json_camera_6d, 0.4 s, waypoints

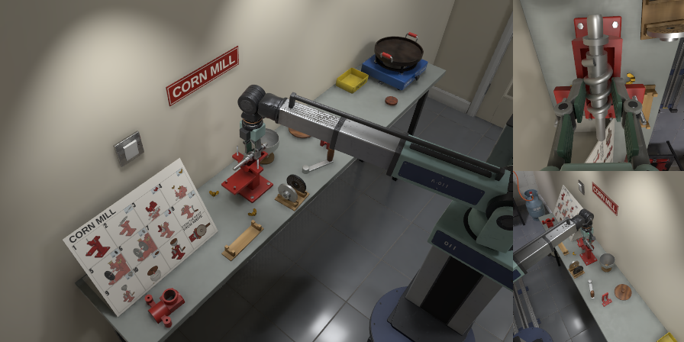R -12 -67 1533, 0 68 74, 74 49 -46, 30. Base. Camera 1275, 0 -68 -74
{"arm": {"position": [-0.012, -0.067, 1.533], "rotation": [0.672, -0.547, 0.499, 0.741, 0.492, -0.457], "gripper": 0.030}, "base": [0.000, 0.000, 0.000]}

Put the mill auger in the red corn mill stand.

{"arm": {"position": [-0.012, -0.059, 1.541], "rotation": [0.673, -0.548, 0.497, 0.740, 0.495, -0.455], "gripper": 0.000}, "base": [0.000, 0.000, 0.000]}
